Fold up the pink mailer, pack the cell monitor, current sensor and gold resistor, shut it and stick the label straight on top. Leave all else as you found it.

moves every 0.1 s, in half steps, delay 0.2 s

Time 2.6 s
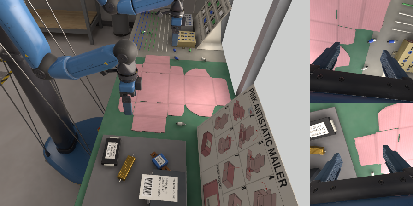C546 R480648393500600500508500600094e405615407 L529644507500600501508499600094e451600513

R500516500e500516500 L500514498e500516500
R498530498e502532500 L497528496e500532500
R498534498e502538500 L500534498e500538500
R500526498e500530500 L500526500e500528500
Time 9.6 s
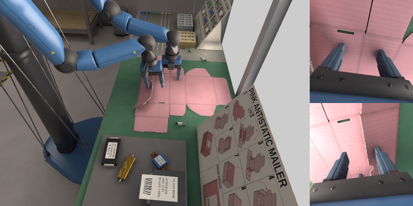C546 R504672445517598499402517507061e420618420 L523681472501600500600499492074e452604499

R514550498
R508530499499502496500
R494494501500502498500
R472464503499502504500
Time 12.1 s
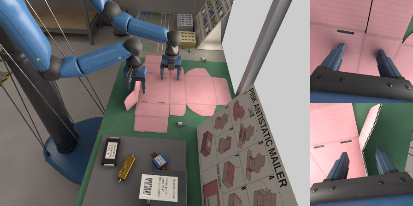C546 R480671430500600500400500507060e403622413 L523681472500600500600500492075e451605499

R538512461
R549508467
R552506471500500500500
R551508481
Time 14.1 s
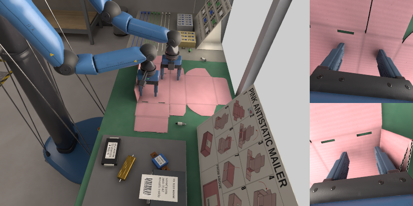C546 R495678438500600500400500507059e418619418 L524681472500600500600500492075e451605499

R532504484
R541500470
R542498460500504500500
R539496467500526500500
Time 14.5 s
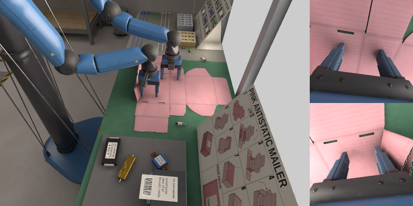C546 R498678436500600500400500507060e423617417 L524681472500600500600500492075e451605499

R539492479500550500500
R541492480500564502500
R542496476503568504500
R542498472502568502500
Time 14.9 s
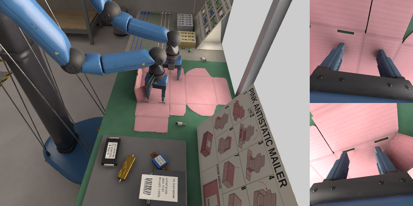C546 R506676429500600500405500532060e430614416 L524681472500600500600500492075e451605499

R542500472502566502500
R541500470502564502500
R541500470502564502500
R541500470504566501500
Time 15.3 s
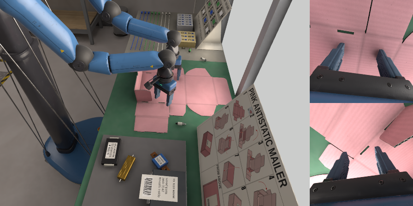C546 R515676423499600503434497575060e438610414 L524681472500600500600500492075e451605499

R542500472505566503500
R542500472503564504500
R538504473502560502500
R529518481502544500500
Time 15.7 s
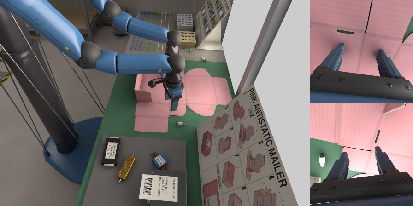C546 R523675417499600506478494597060e446604411 L524681472500600500600500492075e451605499

R516528489500524500500
R509522494
R506510499500502500500
hold
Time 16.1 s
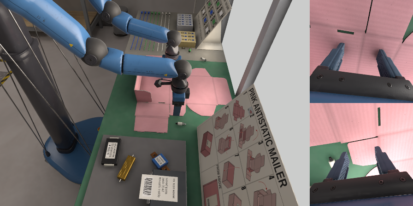C546 R527679413500600507506493600060e450601410 L524681472500600500600500492075e451605499

hold
R504514499500498502500
R504522501
R505516505
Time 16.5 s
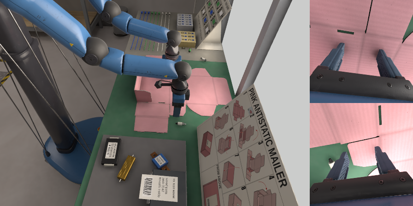C546 R527680413500600507506493600060e451600410 L524681472500600500600500492075e451605499

R506508511
R506508513500498500500
R504506511
R504506509
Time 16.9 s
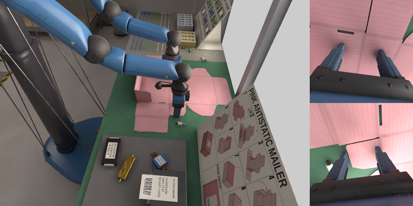C546 R528681414500600506506494600061e452599410 L524681472500600500600500492075e451605499

R504504509
R504498509
R504492509
R504486511
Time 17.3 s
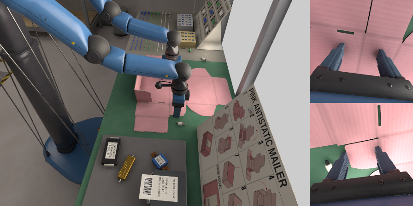C546 R528681415500600506506494600062e452600411 L524681472500600501600500492075e451605499

R504482513
R505478515
R505476519504500501500
R505472526510500500500
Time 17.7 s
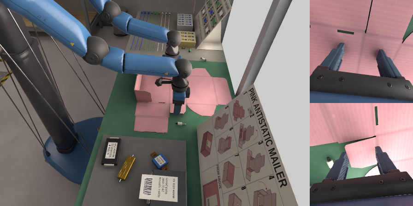C546 R528676415500600506506494600062e450601411 L524681472500600501600500492075e451605499

R505468530518498499500
R506470533522498500500
R507476539522500500500
R507484552518500499500
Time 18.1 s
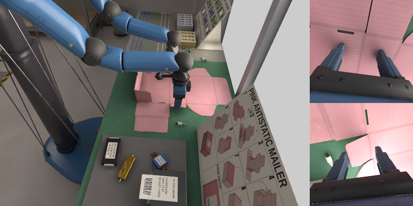C546 R528668419501599515506485599062e449602410 L524681472500600501600500492075e451605499

R507496562514498500500
R509514574508498501500
R508534580504498501500
R508560578502498502500
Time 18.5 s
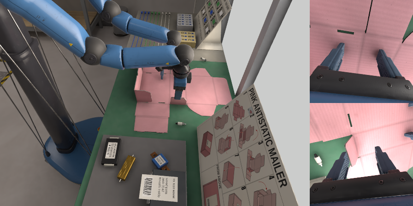C546 R529662430501598521506479598060e450601413 L523681472501600501600499492075e452604499

R507578564500498500500
R507572541500498500500
R508544525500500498500
R504532513500500500500
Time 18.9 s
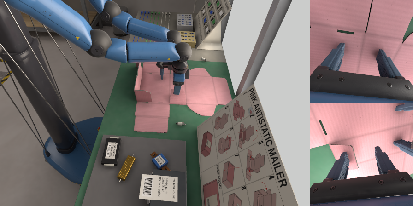C546 R530674444500598519505481598060e453598420 L523681472500600500600500492075e450605499

R503524508
R505516503
R504510501500500500500
R504496497
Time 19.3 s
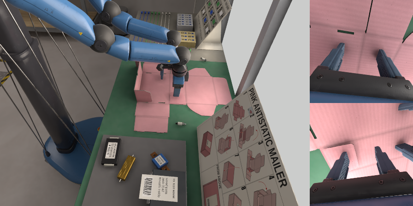C546 R530678446501598519506481598060e455595421 L523681472500600500600500492075e451605499

R505478491496500501500
R503458471490500502500
R503448449486500502500
R502460429486500502500
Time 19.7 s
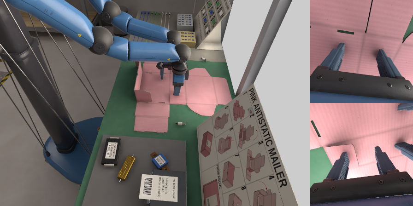C546 R529672443501599515505485599060e453598421 L523681472500600500600500492075e451605499

R500478421490500502500
R501494447
R505502481
R506504499498500500500
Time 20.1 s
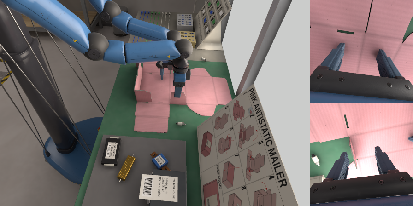C546 R528666429500600508506492600060e450601416 L523681472500600500600500492075e451605499

hold
hold
hold
R483514495498500498534 L496524501
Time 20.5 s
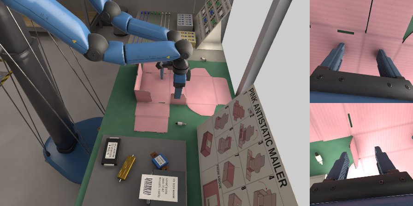C546 R529666429501600507506493600060e450601416 L523681472500600500600500492075e451605499

R458522493495500497500 L496518501
R438530493495500495500 L496512501
R427532491494500491500 L493504507
R419536490492502491500 L484482535500498500500
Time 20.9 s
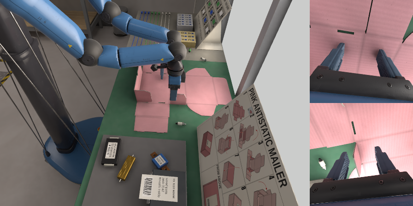C546 R520669428503600505506495600060e439609416 L523681472500600500600500492075e450605499

R421534492493502493500 L471460566500496500500
R438532497495500495500 L460456582
R457532499 L449468588
R478532500 L439484590
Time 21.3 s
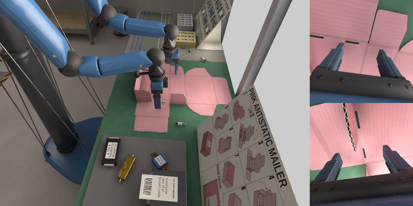C546 R504677426509600500506500600094e420618414 L518674484500600500600500493076e441612506

R494530499500500500500 L430494588
R500524498 L420498575
R500526498 L409500561
L400502540
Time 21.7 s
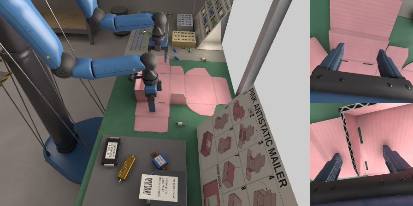C546 R501681426510600500506500600094e417619414 L502672503501600500600499494076e423620514

L392504521
L390506509
R500526498 L391506505
L403504493
